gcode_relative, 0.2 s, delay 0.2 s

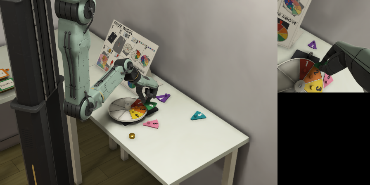R 223 401 90, 0 1 -100, 75 66 1, 0, tips 20 42 149, 22 67 150, 8 54 76, -13 51 68. Base. Camera 735 -1331 1367, -25 79 -56, 95 30 0

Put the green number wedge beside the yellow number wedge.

G91 G1 X-23.4 Y-23.5 Z3.3 A0.0 B-0.1 C-12.2 S0.0
